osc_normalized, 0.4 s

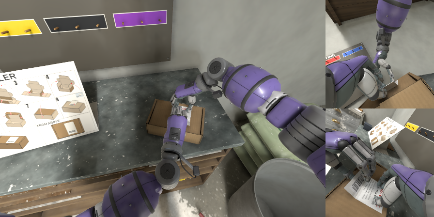R 565 -8 89, -5 1 -100, 8 100 0, 30, tips 14 25 124, 21 70 125, 4 68 124, -13 71 122. L 497 -7 109, 83 -3 -56, -56 2 -83, 33, tips 15 -21 124, 21 -68 126, 4 -69 125, -13 -69 121. Base. Head 9 49. Camera 148 12 566, 65 10 -76, 15 -99 0

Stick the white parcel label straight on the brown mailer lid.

[0.000, 0.000, 0.000, 0.000, 0.000, 0.000, 0.29, 0.000, 0.000, 0.000, 0.000, 0.000, 0.000, -0.005, 0.014, 0.005, 0.000, 0.000, 0.000, 0.001, 0.000, 0.004, 0.000, 0.000, 0.000, 0.13, -0.001, -0.001, 0.006, 0.000, 0.000, 0.000, 0.000, 0.000, 0.000, 0.000, 0.000, 0.000, 0.000, 0.000, 0.000, 0.000, 0.000]
